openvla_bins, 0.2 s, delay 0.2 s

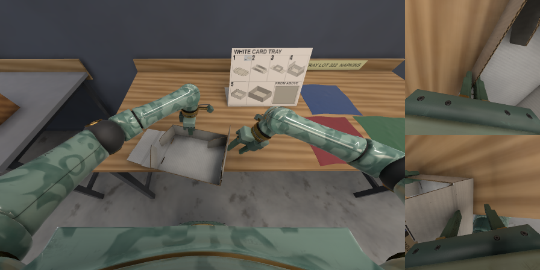R 139 60 567, -46 52 72, 89 28 37, 53. L -57 -17 651, -5 61 79, -4 79 -61, 6. Base. Head 0 54. Camera 571, 0 -58 -81

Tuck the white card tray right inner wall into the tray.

137 130 131 129 108 143 128 128 128 128 128 128 128 0 128 128 128 128 128
